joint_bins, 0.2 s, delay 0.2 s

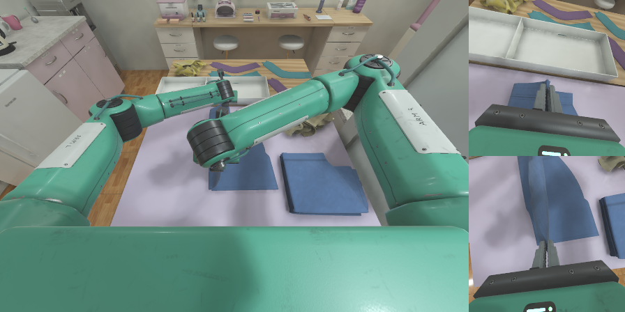R joints 90 9 -95 127 -115 98 -63, 406 40 1054, 42 0 -91, 1 -100 0, 5. L joints 75 12 -93 63 37 -55 -110, 840 38 941, 70 0 -71, -1 -100 -1, 7. Torso joints 712. Base. Head 0 56. Camera 128 -5 1490, 55 0 -83, 0 -100 0

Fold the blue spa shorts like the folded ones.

128 130 128 130 127 127 128 10 128 126 128 127 128 127 128 15 128 128 129 128 128 128
